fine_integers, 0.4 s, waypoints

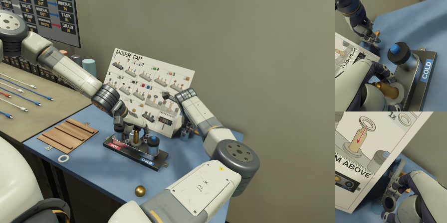R 720 -148 47, -10 -1 -99, 98 -17 -10, 26, tips 14 26 124, 23 69 125, 5 66 125, -10 43 56, -22 42 51. L 536 0 57, -1 0 -100, -76 65 0, 38, tips 15 -19 124, 24 -72 125, 7 -71 125, -11 -43 56, -22 -41 51. Base. Camera 38 -308 576, 79 31 -53, 43 -89 12
72003,-14773,4666,-23522,-19888,1359,2600,1427,2645,12377,2271,6914,12495,545,6575,12479,-1024,4306,5558,-2184,4158,5062,53595,-14,5692,13163,-28419,8,3801,1498,-1873,12420,2381,-7228,12508,671,-7120,12478,-1056,-4340,5561,-2208,-4143,5062,0,0,0

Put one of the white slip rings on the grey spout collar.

72059,-14750,4683,-23516,-19886,1366,1082,1873,6120,10959,2035,4714,11711,556,5113,11878,-1058,4254,5590,-2144,4156,5070,53577,-13,5732,13150,-28417,-36,4273,1472,-1522,12433,2376,-7559,12544,669,-7443,12517,-1080,-4373,5538,-2165,-4140,5060,-1,-9,-2
